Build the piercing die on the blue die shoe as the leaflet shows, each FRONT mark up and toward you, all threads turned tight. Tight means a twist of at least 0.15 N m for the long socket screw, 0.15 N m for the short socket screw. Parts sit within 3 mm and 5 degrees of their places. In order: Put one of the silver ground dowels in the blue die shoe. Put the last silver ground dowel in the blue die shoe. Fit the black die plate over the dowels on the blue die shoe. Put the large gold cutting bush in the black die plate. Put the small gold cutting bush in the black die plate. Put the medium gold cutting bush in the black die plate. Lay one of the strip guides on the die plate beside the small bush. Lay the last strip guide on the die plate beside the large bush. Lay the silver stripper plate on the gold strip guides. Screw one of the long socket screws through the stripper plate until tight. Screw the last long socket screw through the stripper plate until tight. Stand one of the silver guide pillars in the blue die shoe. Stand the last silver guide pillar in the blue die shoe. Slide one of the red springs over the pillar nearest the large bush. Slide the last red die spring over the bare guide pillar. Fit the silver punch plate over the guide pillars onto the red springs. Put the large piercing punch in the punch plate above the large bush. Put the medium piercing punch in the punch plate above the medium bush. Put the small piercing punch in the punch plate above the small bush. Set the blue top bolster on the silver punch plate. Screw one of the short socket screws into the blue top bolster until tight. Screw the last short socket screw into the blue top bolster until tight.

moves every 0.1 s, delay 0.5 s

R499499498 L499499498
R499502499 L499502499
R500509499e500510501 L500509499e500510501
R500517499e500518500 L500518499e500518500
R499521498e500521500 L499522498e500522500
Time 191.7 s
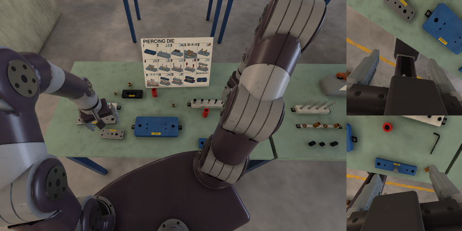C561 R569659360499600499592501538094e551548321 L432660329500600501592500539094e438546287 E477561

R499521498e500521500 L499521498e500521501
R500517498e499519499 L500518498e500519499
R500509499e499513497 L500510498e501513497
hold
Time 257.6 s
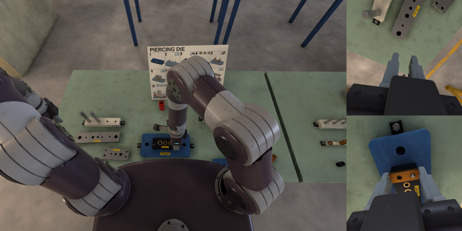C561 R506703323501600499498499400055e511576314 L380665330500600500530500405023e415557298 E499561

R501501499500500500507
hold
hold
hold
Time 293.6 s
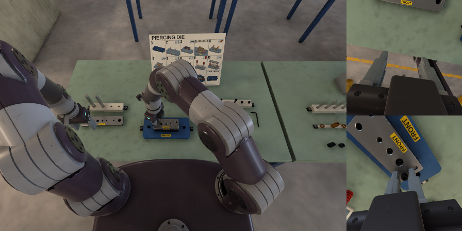C561 R480700350499600499450499413017e504584320 L406671330500600499600500501063e427554299 E499561

R501499499500475499500
R501498499500450499500
R501498499500444500500
R501498499500442500500
R501498499500441500500
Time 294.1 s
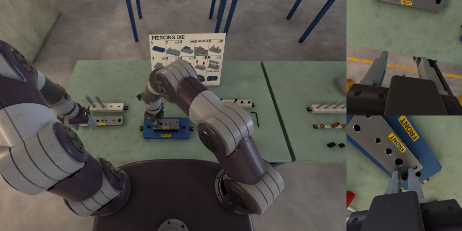C561 R480699350499600499450499414017e504584320 L406671330500600500600500501063e427554299 E499561

R501498500500442501500
R501498500500442501500
R501499499500442500500
R501499499500443500500
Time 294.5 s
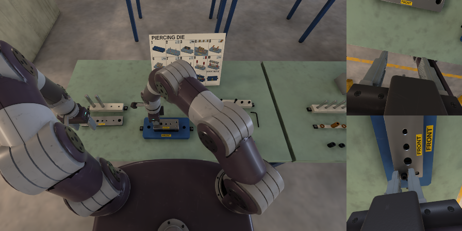C561 R480699350501600499518499402017e503584320 L406671330500600499600500501063e428554299 E499561

R501499499500442500500
R501499499500442500500
R501499499500442500500
R501499499500443500500
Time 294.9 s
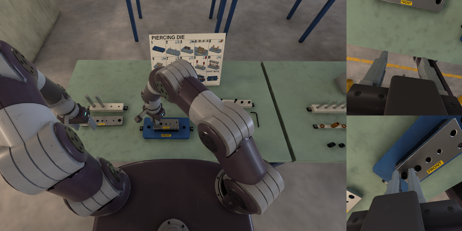C561 R480699350500600499588500453017e504584319 L406671330500600499600500501063e427554299 E499561

R501499499500442500500
R501499499500442500500
R501499499500441500500
R501499499500442500500
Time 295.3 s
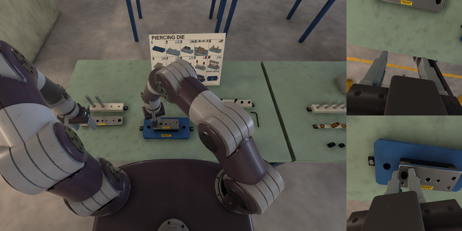C561 R480699350500600499592500540017e504584319 L406671330500600499600500501063e427554299 E499561

R501500499500442500500
R501500499500442500500
R501499499500442500500
R501499499500442501500
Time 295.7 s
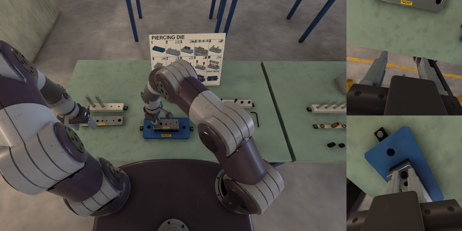C561 R480699350500600499526501597017e504584319 L406671330500600499600500501063e427554299 E499561

R501499499500442501500
R501499499500442500500
R501499499500445500482
R501499499500467500500
